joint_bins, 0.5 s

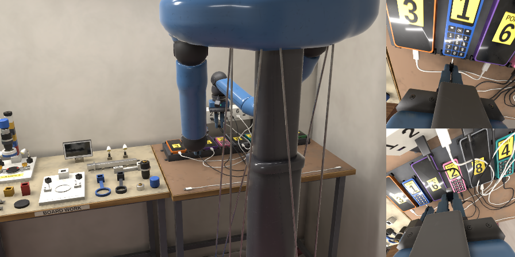R joints -21 28 83 0 -111 33, 556 -28 960, 0 0 -100, -20 -98 0, 15. L joints -16 9 94 0 -103 16, 479 102 868, 0 0 -100, 0 -100 0, 8. Torso joints 744. Base. Camera -1200 526 1608, 91 -22 -34, -24 -97 -3

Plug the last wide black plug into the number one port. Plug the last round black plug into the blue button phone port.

128 129 126 128 129 128 0 130 138 114 128 131 126 0 128 128 128 128
